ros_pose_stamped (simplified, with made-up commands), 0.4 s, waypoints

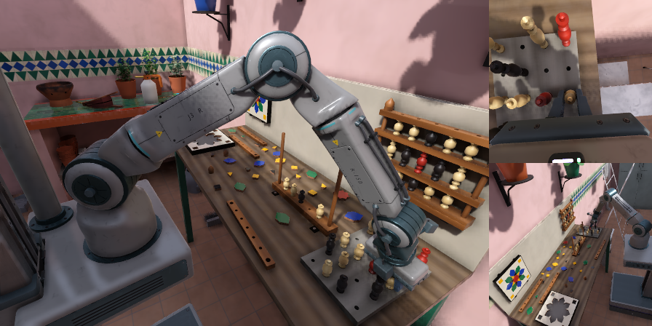R 554 -385 42, 34 -4 -94, -12 -99 0, 21. Base. Camera 48 -505 564, 50 73 -48, 83 -56 1
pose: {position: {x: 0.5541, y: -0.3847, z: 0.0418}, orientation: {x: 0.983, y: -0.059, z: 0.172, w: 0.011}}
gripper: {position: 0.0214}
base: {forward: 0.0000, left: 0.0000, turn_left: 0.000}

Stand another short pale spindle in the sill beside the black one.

pose: {position: {x: 0.5539, y: -0.3812, z: 0.0923}, orientation: {x: 0.984, y: -0.058, z: 0.171, w: 0.009}}
gripper: {position: 0.0004}
base: {forward: -0.0001, left: 0.0000, turn_left: 0.000}
